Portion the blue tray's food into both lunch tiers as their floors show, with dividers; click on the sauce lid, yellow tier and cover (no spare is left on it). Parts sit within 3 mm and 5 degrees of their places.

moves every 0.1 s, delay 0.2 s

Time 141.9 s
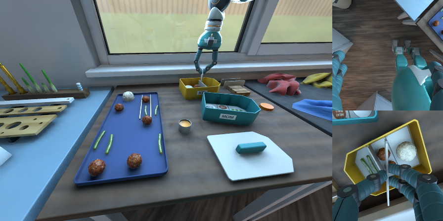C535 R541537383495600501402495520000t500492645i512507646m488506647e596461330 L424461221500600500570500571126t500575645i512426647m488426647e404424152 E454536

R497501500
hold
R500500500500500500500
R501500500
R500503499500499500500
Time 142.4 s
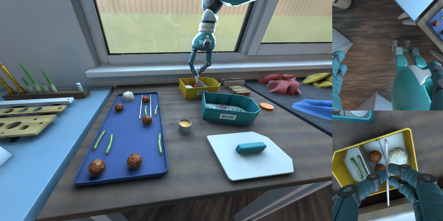C535 R537538382494600500401494510000t500492645i512507646m488506647e593464331 L424461221500600500570500571126t500575645i512426647m488426647e404424152 E454536

R500505499500498500500
R500507500
R500506500500499500500
R500506500500496500500
R500505500501492500500e500499500
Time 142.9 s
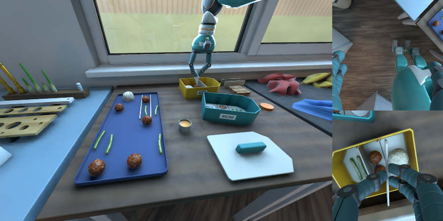C535 R537540382495600500400495508000t500492645i512507646m488506647e592465331 L424461221500600500570500571126t500575645i512426647m488426647e404424152 E454536

R501504500500488500500e498497501
R501502500500486500500e498499501
R501501501500488500500
R501501500500492500500
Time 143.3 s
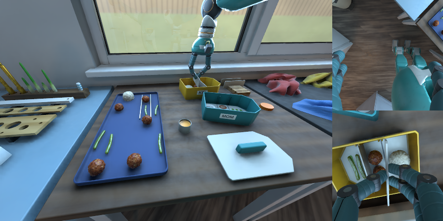C535 R537542382495600499400495497000t500492645i512507646m488506647e592465332 L424461221500600500570500571126t500575645i512426647m488426647e404424153 E454536

R500501500500496500500
hold
hold
hold
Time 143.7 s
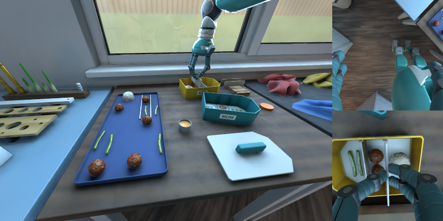C535 R537543382495600499401495484000t500492645i512507646m488506647e592466332 L424462221500600500570500571126t500575645i512426647m488426647e404425152 E454536

R500501499
R500502499
R501503499
R500505500
R500508500500499500500
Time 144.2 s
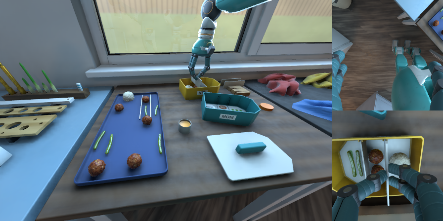C535 R537543382495600499401495484000t500492645i512507646m488506647e592466332 L424462221500600500570500571126t500575645i512426647m488426647e404425152 E454536

R500510500
R500511500
R500512500500500501500
R500511500
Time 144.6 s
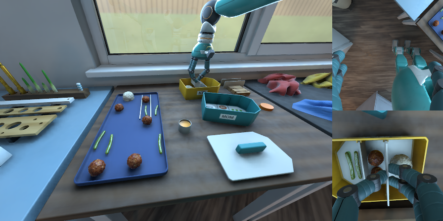C535 R538547382495600499402495483000t500492645i512507646m488506647e591467332 L424462221500600500570500571126t500575645i512426647m488426647e404425152 E454536

R500510500
R500508500
R500505500
R500503500
